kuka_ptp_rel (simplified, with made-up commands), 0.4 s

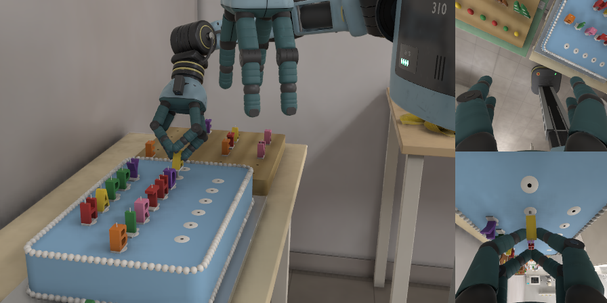R joints 69 64 -77 110 -85 55 63, 496 -157 995, 24 54 -81, -92 40 0, 7, tips 18 -11 129, 19 12 130, -19 5 127, -19 -4 127. L joints 130 50 -109 100 -64 98 -42, 452 225 1185, 0 0 -100, 0 -100 0, 112, tips 19 66 131, 19 -66 131, -19 -66 131, -19 66 131. Torso joints 746. Base. Camera 603 815 1314, -19 -93 -31, -98 20 1

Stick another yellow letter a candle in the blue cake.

R: PTP_REL {A1 -1.42, A2 -0.65, A3 -0.56, A4 -1.02, A5 -0.84, A6 -1.44, A7 -0.78}
R: GRIP(0.0)
R: SET_thumb({thumb_x -0.1, thumb_y -17.0, thumb_z 11.0})
R: SET_index({index_x 0.0, index_y 26.9, index_z 22.0})
R: SET_middle({middle_x 0.0, middle_y 20.7, middle_z 16.9})
R: SET_ring({ring_x 0.0, ring_y -20.6, ring_z 17.1})
